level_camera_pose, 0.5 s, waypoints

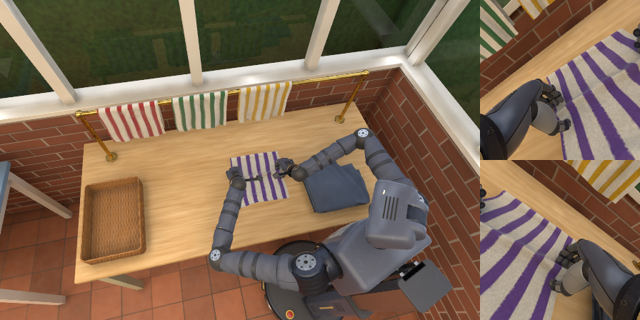R 244 1257 650, -10 99 3, -21 -5 98, 38, tips 15 18 124, 21 72 125, 4 71 125, -13 71 122, -28 72 109. L 33 1257 603, 8 99 6, 22 5 -97, 38, tips 15 -18 125, 21 -71 125, 4 -71 125, -13 -70 122, -28 -69 109. Base. Camera 1273, 3 87 50, 100 -3 0
R561814413490599503479495598038t500500500i500500500m500500500r500500500l500500500 L508814401508599506522505403038t500500500i500500500m500500500r500500500l500500500 B500500500

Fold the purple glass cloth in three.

R561815413490599504479494598024t500507500i500494500m500491500r500489500l500490500 L508815401508599507522505403020t500490500i500509500m500509500r500512500l500508500
